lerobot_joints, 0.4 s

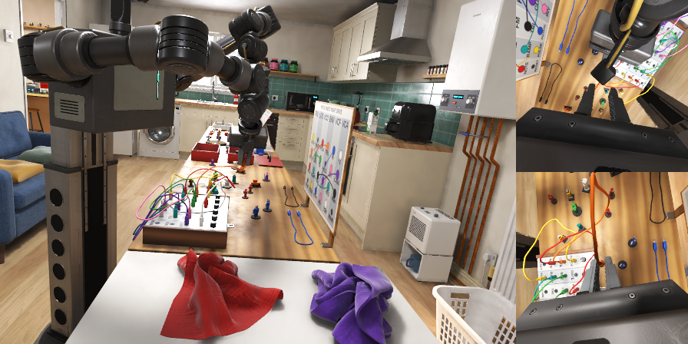R joints 99 -1 -104 88 -49 24 65, 445 126 985, -27 42 -87, 84 54 0, 12. L joints 130 29 -108 126 -67 26 -41, 427 165 1124, 6 -7 -100, -77 -64 0, 26. Torso joints 747. Base. Camera 908 -865 1215, -37 90 -23, 91 40 10
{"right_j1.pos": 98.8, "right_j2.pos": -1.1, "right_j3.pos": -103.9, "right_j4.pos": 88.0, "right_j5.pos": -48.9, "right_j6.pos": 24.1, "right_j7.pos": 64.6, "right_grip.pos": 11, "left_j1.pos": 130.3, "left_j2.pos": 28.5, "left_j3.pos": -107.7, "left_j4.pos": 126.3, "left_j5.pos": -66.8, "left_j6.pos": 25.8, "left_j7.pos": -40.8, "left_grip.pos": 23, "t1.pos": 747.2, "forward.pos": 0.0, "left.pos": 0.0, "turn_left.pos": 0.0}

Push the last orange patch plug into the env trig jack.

{"right_j1.pos": 103.2, "right_j2.pos": 2.6, "right_j3.pos": -111.9, "right_j4.pos": 91.1, "right_j5.pos": -48.3, "right_j6.pos": 37.1, "right_j7.pos": 42.1, "right_grip.pos": 0, "left_j1.pos": 132.1, "left_j2.pos": 31.6, "left_j3.pos": -109.6, "left_j4.pos": 127.6, "left_j5.pos": -68.9, "left_j6.pos": 27.5, "left_j7.pos": -25.7, "left_grip.pos": 23, "t1.pos": 747.9, "forward.pos": 0.1, "left.pos": 0.0, "turn_left.pos": 0.0}
